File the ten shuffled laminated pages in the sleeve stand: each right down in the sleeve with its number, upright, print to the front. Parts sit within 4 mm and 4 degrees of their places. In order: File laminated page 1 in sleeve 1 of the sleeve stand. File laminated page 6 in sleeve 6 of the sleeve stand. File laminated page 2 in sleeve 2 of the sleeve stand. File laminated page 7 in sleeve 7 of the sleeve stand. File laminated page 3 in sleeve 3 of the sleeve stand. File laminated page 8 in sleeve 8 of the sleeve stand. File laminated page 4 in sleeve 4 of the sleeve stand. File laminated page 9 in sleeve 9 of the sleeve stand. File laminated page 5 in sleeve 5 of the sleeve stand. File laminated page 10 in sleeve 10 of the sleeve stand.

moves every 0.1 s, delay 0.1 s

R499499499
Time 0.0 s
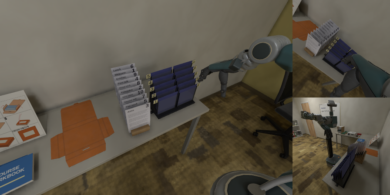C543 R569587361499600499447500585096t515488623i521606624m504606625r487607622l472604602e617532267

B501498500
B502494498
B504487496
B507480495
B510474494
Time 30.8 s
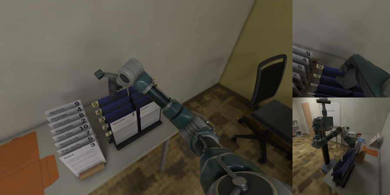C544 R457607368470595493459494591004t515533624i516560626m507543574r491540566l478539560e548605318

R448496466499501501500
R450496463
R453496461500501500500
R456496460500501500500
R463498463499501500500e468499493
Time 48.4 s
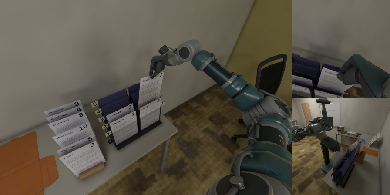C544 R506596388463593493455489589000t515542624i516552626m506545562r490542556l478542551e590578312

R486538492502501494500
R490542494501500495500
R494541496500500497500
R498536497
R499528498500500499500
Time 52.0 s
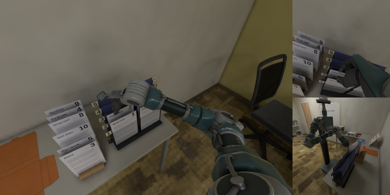C544 R464613347470595493459493591004t515533625i515561625m506543574r490540566l478539560e568598317

R454505455499501500500e451518502
R454505455e451516499
R456506456499501501500e451515495
R461507460
R467508466
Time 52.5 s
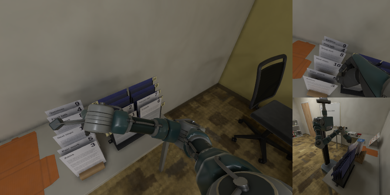C544 R440617323469595492461495592004t515533625i515561625m506543574r490540566l478539560e541608317

R475510475500501500500
R482512482
R490511489
R496508494
hold
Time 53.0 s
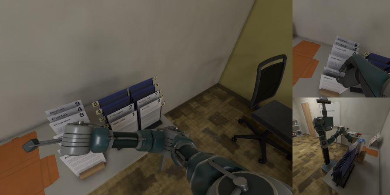C543 R430622313469595492462495592004t515533625i515561625m506543574r490540566l478539560e528613312

R500501499
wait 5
R500500499
hold
hold
R500509497
R500518496499499500500
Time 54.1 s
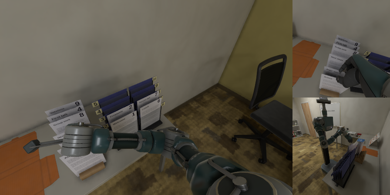C543 R430623313469595492462495592004t515533625i515561625m506543574r490540566l478539560e529614311

R500520496e509504497
R500518497
R500515498
R500513498
R500508498
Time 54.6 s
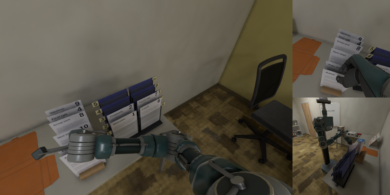C543 R430633312469595491461496592004t515533625i515561625m506543574r490540566l478539560e532617309

hold
hold
hold
Rt500506499i500495500
hold
Rt500506500i500495500
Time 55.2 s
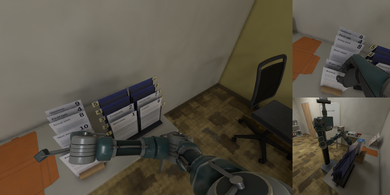C543 R430634312469595491461496592000t515536624i516558626m506543574r490540566l478539560e533617309

Rt500504500i501495500
Rt500504500i501495500
Rt500503499i500496499
R500497499t501507498i501493497m500500498r500500498l501501499
R500493499t501511496i502489496m500500497r500500497l501501497
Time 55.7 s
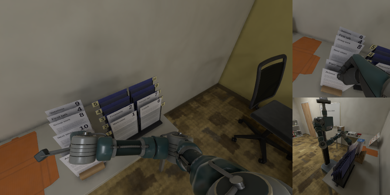C543 R430634312469595491461496592000t515540624i516553626m506543574r490540566l478539560e533617309

R499486498t501511496i502489496m500500497
R499477498t501511496i502489496m500500497r500500497l501500497
R499467498m500500497r500500497
R499457498m500500497l500500498e483484513
R500449499m500500497r500500497l500500498e479479516
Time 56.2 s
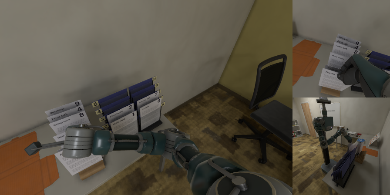C543 R430620312469595491461496592000t515542624i517553626m507543569r490540561l479540555e527612312

R500443499e476477516
R502441500m500500497r500501497l500501498e475474515
R506440502e479470517
R511440507t502511496m500500497r500501498l500501498e490456526
R515441513e507441535
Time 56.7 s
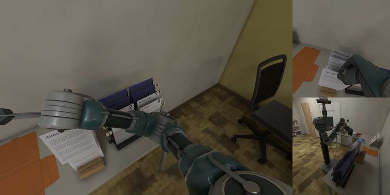C543 R432591314469595491461496592000t515542624i517553626m507544565r490541558l478541553e517601319

R518446522e524436535
R519454530499499501500m500501499r500501499l500501499e536442527
R521465538e548452519
R523477544499498501500e550469510
R524487549499498501500e545489503
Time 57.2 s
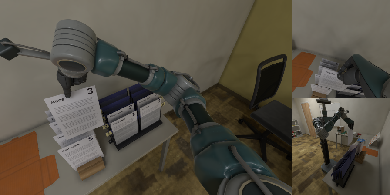C544 R444566333469594490459496591000t515542624i517553626m507545563r490542556l478542551e535567335

R525494551499498502500
R526499548499498502500
R527500543500498502500
R527500535500498502500
R526501526500498502500e521508494
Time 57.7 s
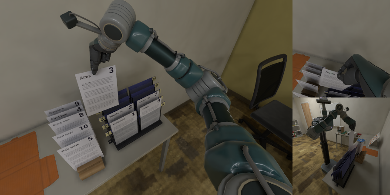C544 R456565357466593487456496590000t515542624i517553626m507545563r490542556l478542551e550568334

R524504518499498501500
R519505512
R515505508
R509503504
R504501501
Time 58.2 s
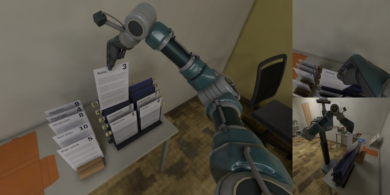C544 R467567366465592485454497589000t515542624i517553626m507545563r490542556l478542551e560571331

R501500499
hold
R500500498
hold
R500505498
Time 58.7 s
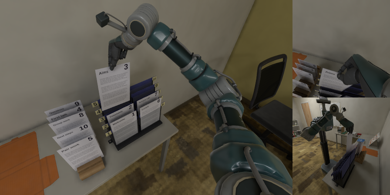C544 R468567366465592485454497589000t515542624i517553626m507545563r490542556l478542551e561571331

R499514498499500499500
R499521498
R499521498
R500516498502500501500
R500510498505500503500
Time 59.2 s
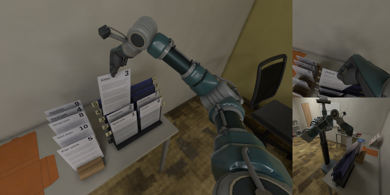C544 R468576366466593484454498589000t515542624i517553626m507545563r490542556l478542551e563575329

R501507498506500504500
R502509498504500503500
R503512501
R506514504501501500500
R503516503501501498500
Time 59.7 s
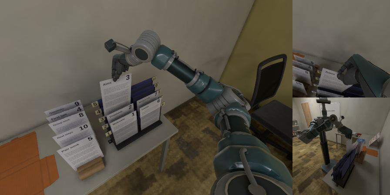C544 R469583367461592491455490589000t515542624i517553626m507545563r490542556l478542551e569579326

R494520496502501496500
R486527492502502494500
R485536492501502493500
R488541494501501494500
R493542495501500496500
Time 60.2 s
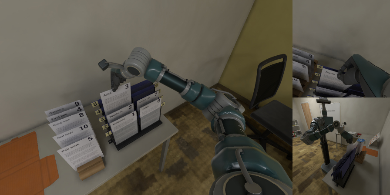C544 R465600365471595494456492590000t515542624i517553626m507545563r490542556l478542551e565585325

R497539496501500498500
R499533498500500499500e503509494
R499523498
R499514499
R500507499
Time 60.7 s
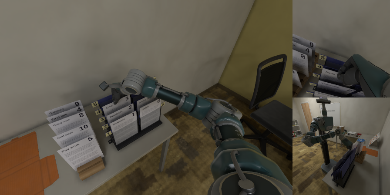C544 R464615365472596494456493589000t515542624i517553626m507545563r490542556l478542551e566590323

hold
R500500498
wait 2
Rt502506498i501494498
R499500499t499500500i500499500
Rt500499500i500501500
R500500498t500498500i500501500
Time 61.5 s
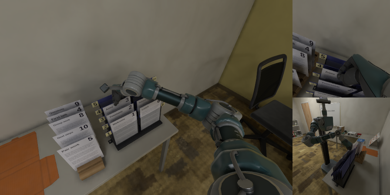C544 R464617365472596494456493589000t515541624i517554626m507545563r490542556l478542551e566591322

R500500498t500498500i500502500
Rt500497500i499503500
Rt500494500i499506500m500500502r500499502l501498502
Rm500499507r500498506l500499503
Rm500500505l501498506
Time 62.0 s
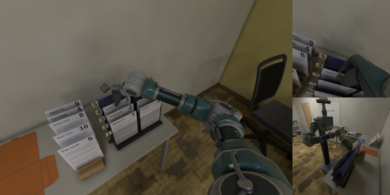C544 R464617365472596494456493589002t515535624i516559626m507544566r490541559l478540553e566591322

Rm500500503l500500504
R500498498m500500502r500500502l500500502
R500494498r500500502l500500502
R499488499m500500502r500500502
R497481497m500500502r500500502
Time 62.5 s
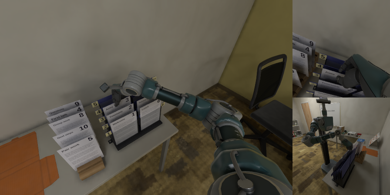C544 R464616365472596494456493589004t515533624i516561626m507544570r490540564l478540557e566591322

R487473493500501500500m500500502r500500502l500500501
R475470487499501500500m500500502
R460477480499501500500m499500502
R450486476499502501500l501499501
R445492474499502501500m500500501e449502507
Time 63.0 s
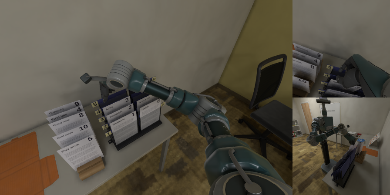C544 R451603359472596493457494590004t515533624i516561626m506544573r490540566l478540559e554589327

R446495473m500500501e449500504
R448497474499501501500e450500501
R451498475499502501500
R458500478
R465503482500501501500
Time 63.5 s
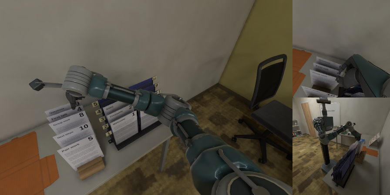C544 R423601345471595492460495592004t515533624i516561626m506544574r490540566l479539560e527589328

R474507487
R483508491500501501500
R492508494
R497505497
hold
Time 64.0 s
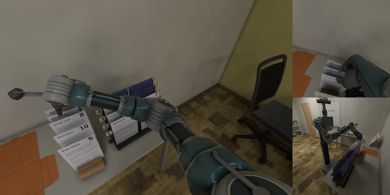C544 R413605341470595492461495592004t515533624i516561626m506544574r490540566l479539560e515591325

hold
R500502498
R500510498
R500518498500499500500
R500520498
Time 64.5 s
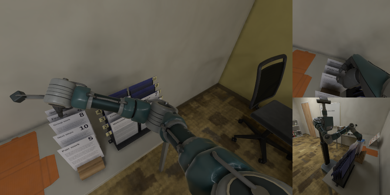C544 R413608340470595492461495592004t515533624i516561626m506544574r490540566l479539560e516592324

R500519498e505506498
R500517498
R500513498
R500507498
hold
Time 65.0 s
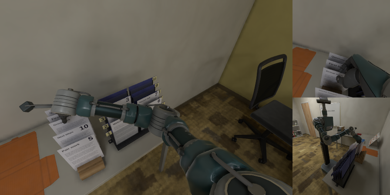C544 R413617340470595492461496592004t515533624i516561626m506544574r490540566l479539560e518596323

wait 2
Rt500505500i500493500
hold
Rt500505500i501492499
Rt500504500i501494499
R500498498t500504500
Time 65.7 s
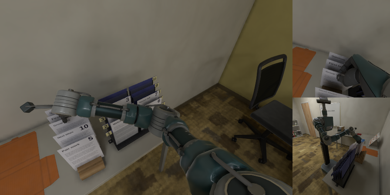C544 R413617340470595492461495592000t515538624i516553626m506544574r490540566l479539560e518596323

R500494498t500501499
R500486499t501505498i501493498m500500499r500500499l500500499
R499476499t501509496i502489496m500500497r500500497l500500497
R499466499t501512496i502489496l501500497
R499457498t501512496m500500497r500500497
